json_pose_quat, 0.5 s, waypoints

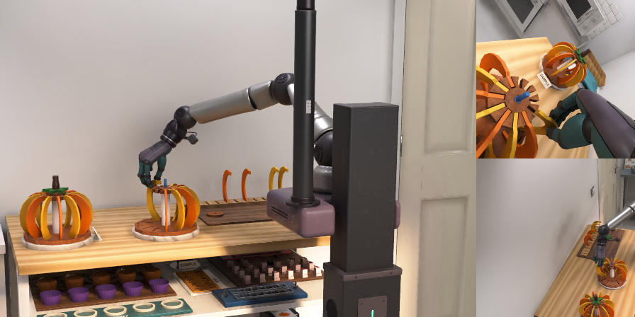R 584 386 147, 19 4 -98, -25 97 -1, 3, tips 15 37 125, 24 54 126, 7 56 126, -10 41 61, -22 40 55. Base. Camera -1805 968 637, 93 -34 -17, -34 -94 0
{"arm": {"position": [0.584, 0.386, 0.147], "rotation": [0.099, -0.124, 0.987, 0.008], "gripper": 0.003, "thumb": [0.015, 0.037, 0.125], "index": [0.024, 0.054, 0.126], "middle": [0.007, 0.056, 0.126], "ring": [-0.010, 0.041, 0.061], "little": [-0.022, 0.040, 0.055]}, "base": [0.000, 0.000, 0.000]}

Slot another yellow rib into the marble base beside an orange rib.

{"arm": {"position": [0.583, 0.384, 0.147], "rotation": [0.136, -0.093, 0.986, 0.012], "gripper": 0.000, "thumb": [0.016, 0.042, 0.124], "index": [0.023, 0.050, 0.124], "middle": [0.007, 0.054, 0.126], "little": [-0.021, 0.040, 0.055]}}
